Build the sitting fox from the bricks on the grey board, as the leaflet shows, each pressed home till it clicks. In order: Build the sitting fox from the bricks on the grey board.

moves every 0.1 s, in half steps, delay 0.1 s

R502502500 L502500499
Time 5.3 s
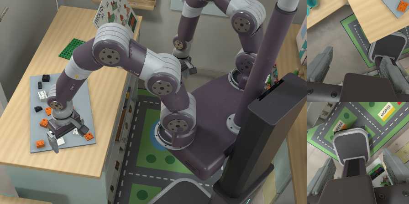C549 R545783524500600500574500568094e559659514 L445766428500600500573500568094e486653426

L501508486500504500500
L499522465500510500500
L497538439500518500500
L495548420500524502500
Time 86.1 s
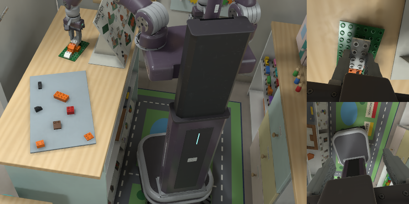C549 R578783618500600501598500518094e585659602 L419813622499600500593501464031e457708590

hold
hold
hold
hold
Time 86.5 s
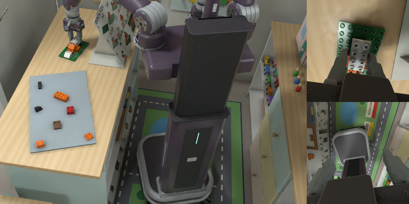C549 R577783618500600500598500518094e585659602 L419814622500600500593500464040e457708590

hold
hold
hold
hold
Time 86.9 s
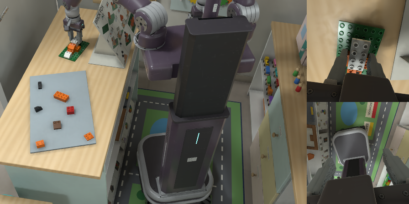C549 R577783618500600500598500518094e585659602 L419814622500600500593500464040e457708590

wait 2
L501474496
L501448486
L500448452
L498464417500502500540
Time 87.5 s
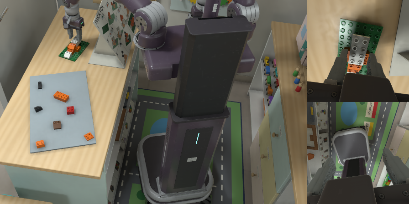C549 R577783618500600500598500518094e585659602 L419807620500600500593500464040e456698587

L495486396500502500540
L495502389500502500522
L495510387
L497510388
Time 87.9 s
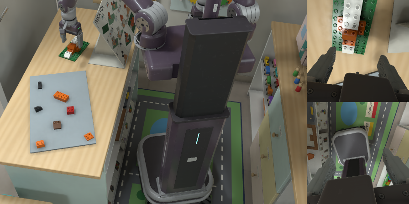C549 R577783618500600500598500518094e585659602 L418805595500600501593501462083e452690575

L497510388
L497510388498502500500
L495512387
L495512387498502501500
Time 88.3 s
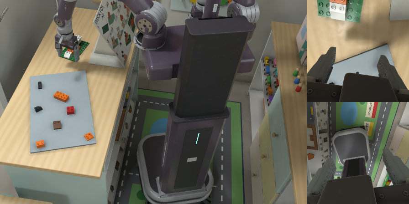C549 R577783618500600500598500518094e585659602 L418807575500600501592500462083e448688562

L495510387
L495510387498502500500
L495510387
L497512388
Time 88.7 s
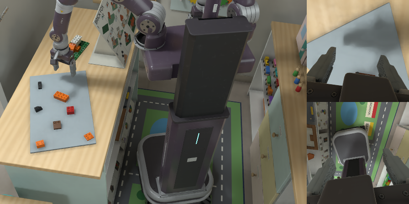C549 R577783618500600500598500518094e585659602 L416809551500600501592500460083e445689546

L497514396500502502500
L496518408
L497524437
L500526467
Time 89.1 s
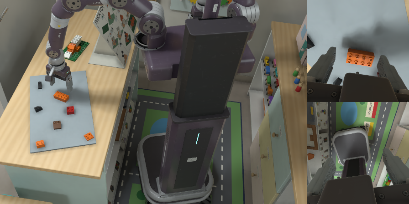C549 R577783618500600500598500518094e585659602 L416812531500600501591501460083e443692533

L501518488
hold
hold
hold
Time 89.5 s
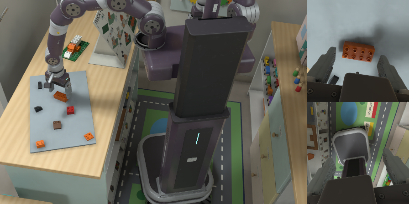C549 R577783618500600500598500518094e585659602 L415815528499600501591501460083e443694532

L502502499500500500497
L502506499
L502510499
L502512500498500500500
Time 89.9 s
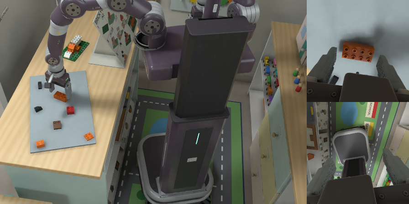C549 R577783618500600500598500518094e585659602 L416816528500600501591501460080e443695532

L502512500
L500512500
L502512499
L502512499
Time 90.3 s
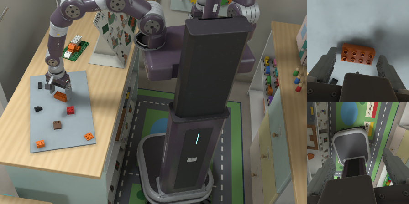C549 R577783618500600500598500518094e585659602 L416818528500600500591500460080e442697532

L502512499
L502512499500502500500
hold
hold
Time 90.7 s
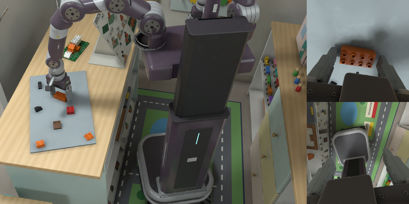C549 R577783618500600500598500518094e585659602 L416821528500600500591500459080e442699532

hold
L502502500500500500460
L500502500500500500460
L500502500500500500460
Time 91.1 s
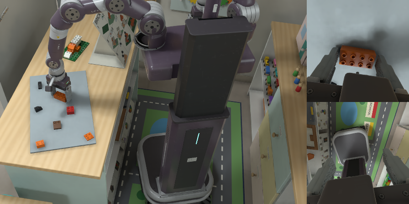C549 R577783618500600500598500518094e585659602 L416821528500600500591500459063e442699532

L502502499500500500490
L502502499500500500490
L502500500500500500490
hold
hold
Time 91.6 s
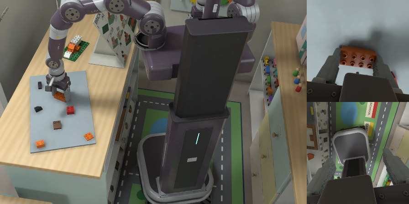C549 R577783618500600500598500518094e585659602 L416821529500600500591499459062e442699532

L502502499
hold
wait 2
L500474500
L500444506
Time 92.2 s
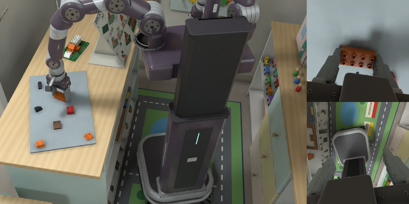C549 R577783618500600500598500518094e585659602 L416820528500600500591499459062e442697532

L504430532500498500500
L507432562
L507454588
L505480604502498499500
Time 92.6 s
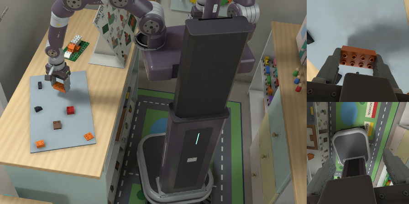C549 R578783618500600501598500518094e585659602 L416805540499600499591500460062e446685541

L507496611
L507496613502498500500
L507496613502498500500
L507496613
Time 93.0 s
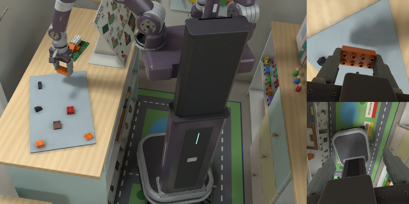C549 R577783618500600500598500518094e585659602 L416804561500600499592500461062e448685557

L509496614502498499500
L509496614
L507496613502498500500
L507496611502498500500
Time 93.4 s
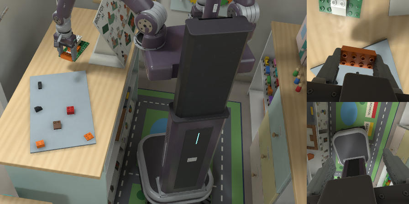C549 R577783618500600500598500518094e585659602 L417803585500600499593500462062e451688571

L507494611
L507496611502498500500
L507500605
L506506592502498500500
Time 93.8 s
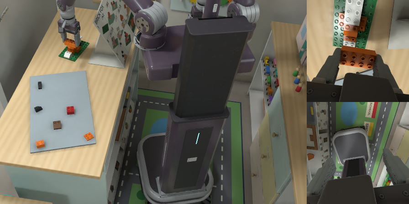C549 R577783618500600500598500518094e585659602 L418802608500600499593500464062e455693584

L505514563
L504520534
L503516513
hold
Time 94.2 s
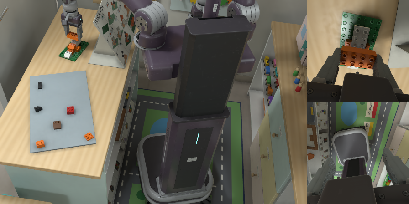C549 R577783618500600500598500518094e585659602 L418805620500600499593500464062e457700588

hold
hold
hold
L503510497
L501518496
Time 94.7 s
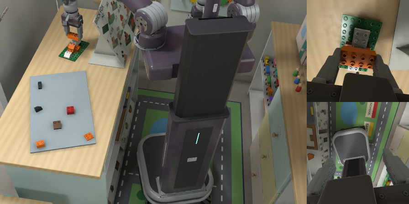C549 R577783618500600500598500518094e585659602 L418806620500600500593500464062e457700589

L501518496
L502512499
L502508499
hold
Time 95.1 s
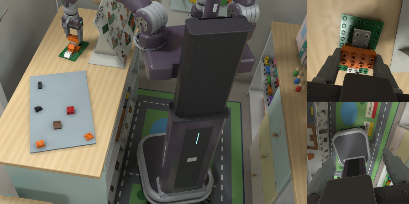C549 R577783618500600500598500518094e585659602 L418809620500600500593500464062e456703589

hold
hold
L502506499
L502516499
L502520499
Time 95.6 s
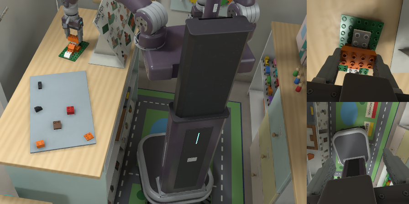C549 R578783618500600500598500518094e585659602 L418810620500600500593500464062e456704589

L502520499
L502520499
hold
hold
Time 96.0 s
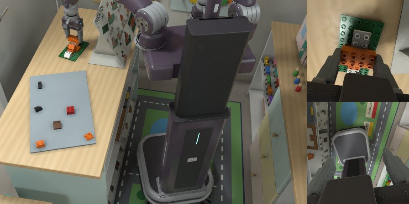C549 R578783618500600501598500518094e585659602 L418810620500600500593500464062e456704589

L500504500500500500510
L502504499500500500509
hold
hold
hold
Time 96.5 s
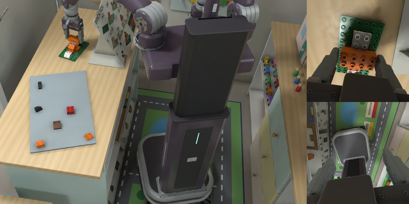C549 R577783619500600500598500518094e585659602 L418811620500600499593500464071e456704589

hold
hold
hold
hold
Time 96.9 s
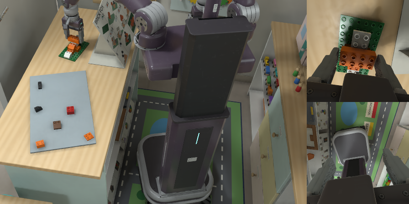C549 R577783618500600500598500518094e585659602 L418811620500600500593500464071e456704589

hold
hold
L501472494
L500448484
L496448450500494500500
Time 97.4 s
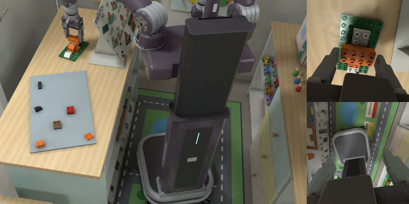C549 R577783618500600500598500518094e585659602 L418805619500600500593500464071e456698588

L493466414500488500480
L490486392500484500500
L490502386500484498500
L490508386499484498500
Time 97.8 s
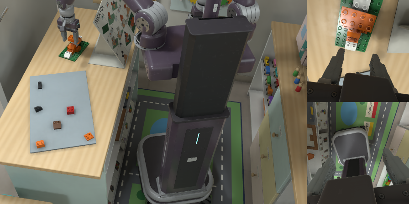C549 R577783618500600500598500518094e585659602 L416801598500600501596500474051e453689576

L492510385498484500500
L492510385498484501500
L490508384498484501500
L490508384498484500500
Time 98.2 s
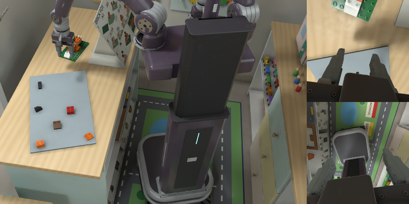C549 R577783618500600500598500518094e585659602 L414803574500600500599500485051e448686562

L490510384500484500500
L490510384500484500500
L490510384498484501500
L490510384498484500500
